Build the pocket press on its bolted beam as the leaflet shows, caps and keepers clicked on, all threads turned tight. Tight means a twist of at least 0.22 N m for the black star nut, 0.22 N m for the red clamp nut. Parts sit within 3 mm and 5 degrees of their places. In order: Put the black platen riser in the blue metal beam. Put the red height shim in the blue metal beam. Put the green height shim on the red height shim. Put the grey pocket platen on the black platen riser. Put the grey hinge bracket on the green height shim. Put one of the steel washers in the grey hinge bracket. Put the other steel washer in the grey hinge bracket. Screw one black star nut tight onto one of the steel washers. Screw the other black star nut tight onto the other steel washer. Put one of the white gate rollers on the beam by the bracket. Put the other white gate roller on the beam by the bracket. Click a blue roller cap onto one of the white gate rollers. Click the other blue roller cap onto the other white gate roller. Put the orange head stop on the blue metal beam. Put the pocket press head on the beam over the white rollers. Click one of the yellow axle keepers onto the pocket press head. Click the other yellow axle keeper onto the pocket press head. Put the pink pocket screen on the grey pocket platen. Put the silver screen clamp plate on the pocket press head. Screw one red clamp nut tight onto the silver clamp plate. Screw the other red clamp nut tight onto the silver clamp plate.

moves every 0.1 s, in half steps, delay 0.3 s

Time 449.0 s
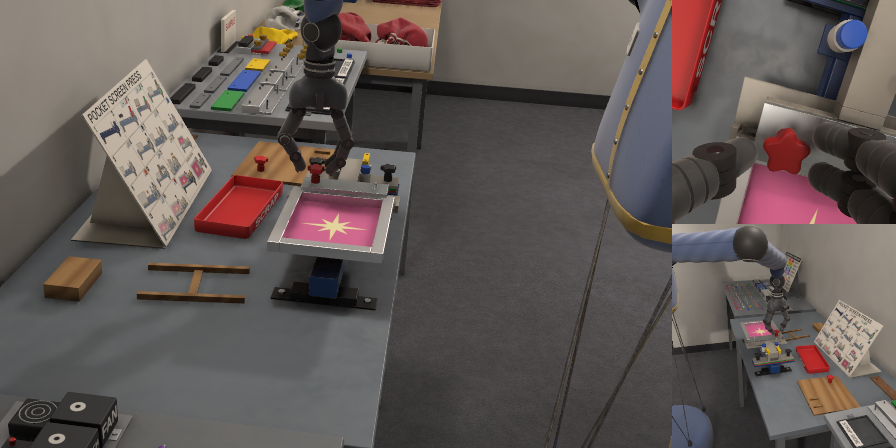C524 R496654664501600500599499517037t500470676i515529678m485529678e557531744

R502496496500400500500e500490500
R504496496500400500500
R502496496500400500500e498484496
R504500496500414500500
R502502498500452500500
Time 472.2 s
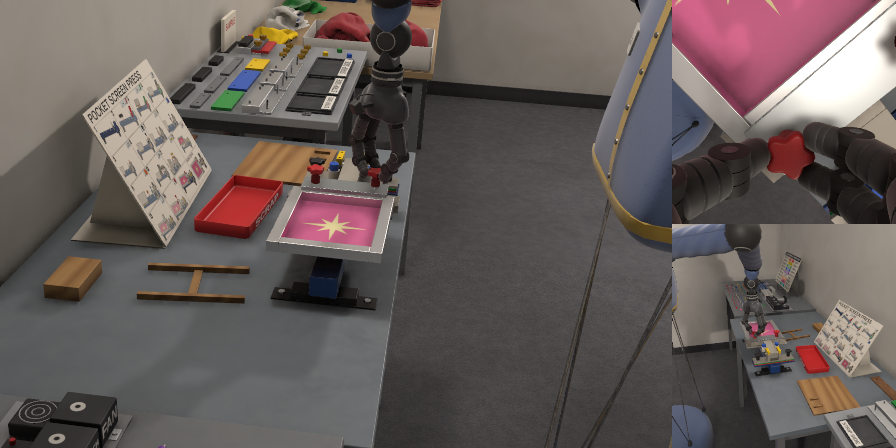C524 R527655660499600503439497579019t500480676i515522678m485521678e564522747

R498496498500596500500t500527488
R498494498500596500500e508508505
R498496500500590500500t500521491i500484494m500484494
R499494506500558500500t500507497i500494498m500494498
R500494514t500499500i500501500m500501500
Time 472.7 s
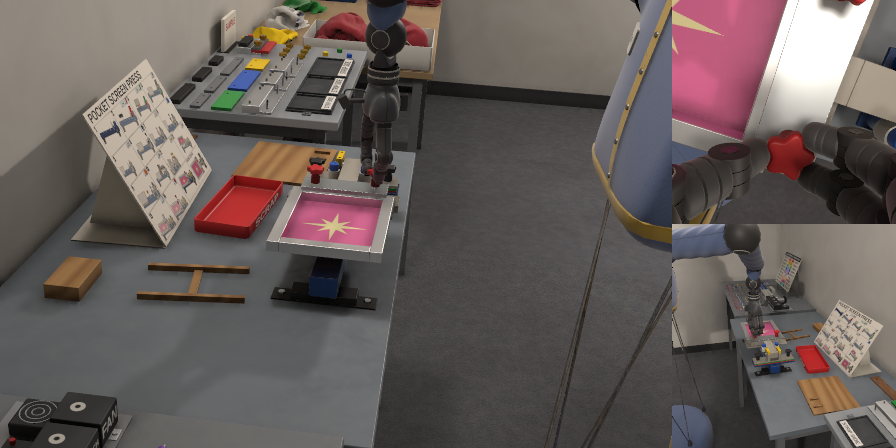C524 R527655660501600500496500600019t500479676i515521677m485520678e565524749

R491496525t500499500i500503500m500502500
R482496534t500500499i500505500m500505500
R486498541t500501498i500506500m500505500
R497498544t500500498i500505500m500507500e536502522
R516498542
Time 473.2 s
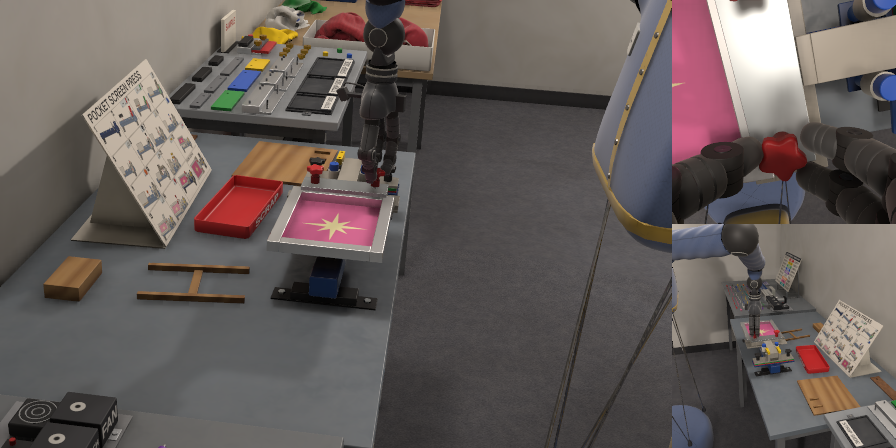C524 R526654662501600499538500593026t500472678i515521677m485521678e568525751

R533496534i500502501
R544498519
R548498503502498500500t500502499i500501501
R548498483
R540498466
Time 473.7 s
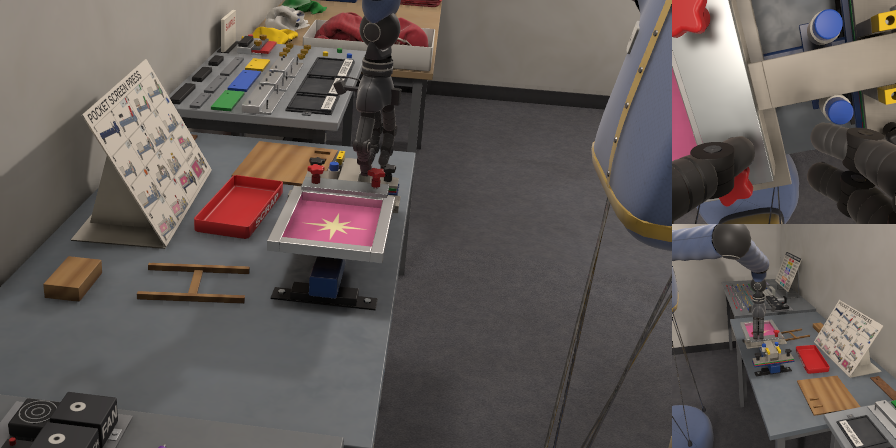C524 R526654672501600499538500592038t500468677i515528677m485528678e577526756

R523500454t500494502e473496485
R506500448t500492503e458492475
R487500452t500490503e455494473
R474498463t500490503e460496478
R464498480t500492502e473498485
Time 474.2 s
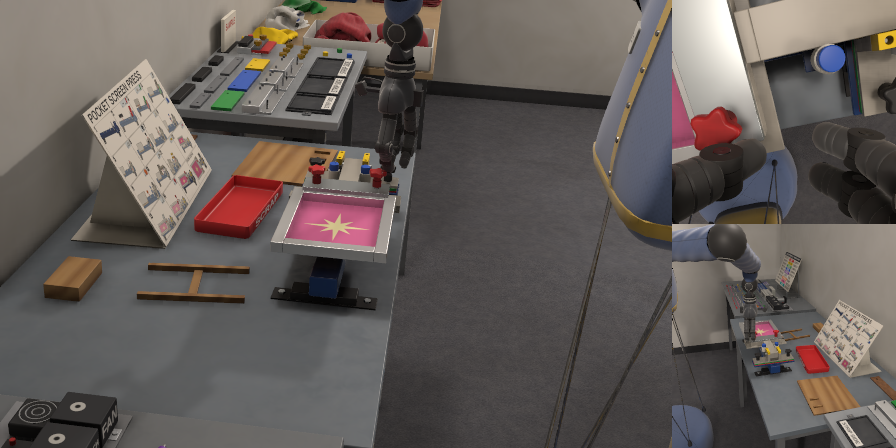C524 R535654669501600500538500592030t500477674i515529678m485529678e578526757

R458500496e487500493
R461500512e502504502
R467498525t500501500e515504512
R480496534t500504499
R496498540t500506499
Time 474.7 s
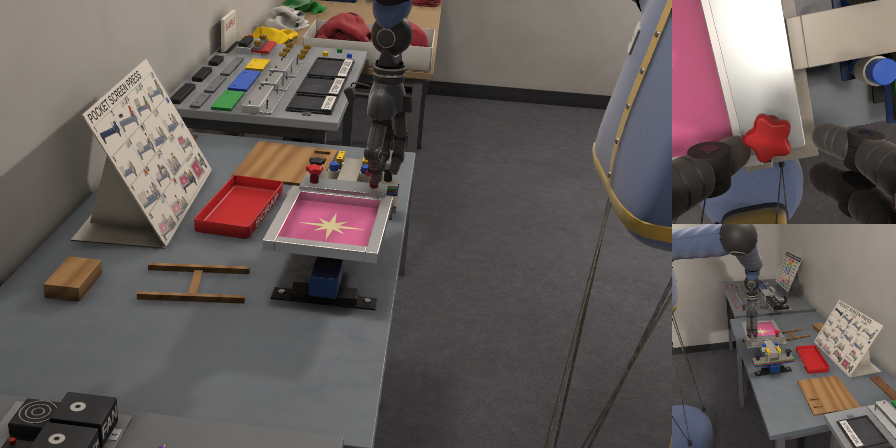C524 R528654662501600500538499593043t500464678i515529678m485529678e568525751

R516498540t500508498
R530498535t500509498
R544498521t500509498
R550496505t500508498
R548498483e515502508
